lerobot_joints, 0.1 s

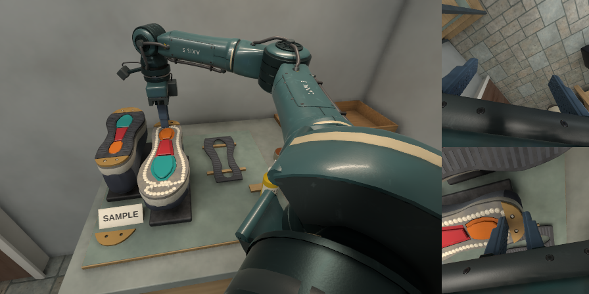R joints 103 60 -97 77 -85 95 -26, 510 -425 160, 0 0 -100, 67 -74 1, 24. L joints -35 135 47 93 126 -90 34, 450 284 292, 0 0 -100, 0 100 0, 110. Torso joints 378. Base. Head -56 37. Camera 78 -72 470, 45 -66 -60, -83 -56 0
{"right_j1.pos": 102.8, "right_j2.pos": 60.3, "right_j3.pos": -97.2, "right_j4.pos": 76.6, "right_j5.pos": -85.0, "right_j6.pos": 95.1, "right_j7.pos": -26.1, "right_grip.pos": 22, "left_j1.pos": -34.6, "left_j2.pos": 135.3, "left_j3.pos": 47.1, "left_j4.pos": 92.9, "left_j5.pos": 125.9, "left_j6.pos": -90.5, "left_j7.pos": 33.8, "left_grip.pos": 100, "t1.pos": 378.3, "forward.pos": 0.0, "left.pos": 0.0, "turn_left.pos": 0.0, "pan.pos": -55.8, "tilt.pos": 37.1}

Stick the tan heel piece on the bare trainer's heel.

{"right_j1.pos": 103.0, "right_j2.pos": 60.3, "right_j3.pos": -97.1, "right_j4.pos": 76.7, "right_j5.pos": -84.9, "right_j6.pos": 95.4, "right_j7.pos": -26.1, "right_grip.pos": 20, "left_j1.pos": -34.5, "left_j2.pos": 135.3, "left_j3.pos": 47.1, "left_j4.pos": 93.0, "left_j5.pos": 125.9, "left_j6.pos": -90.5, "left_j7.pos": 33.8, "left_grip.pos": 100, "t1.pos": 378.2, "forward.pos": 0.1, "left.pos": 0.1, "turn_left.pos": 0.0, "pan.pos": -55.7, "tilt.pos": 37.1}
